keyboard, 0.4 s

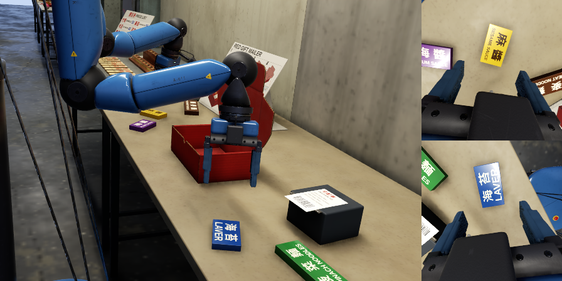R 71 384 886, 0 98 -20, -100 0 2, 86. L -150 385 1683, -19 98 9, 43 0 90, 86. Base. Camera 503, 3 32 95, 100 -8 0

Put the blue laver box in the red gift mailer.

R> d1 f42 s15 x8
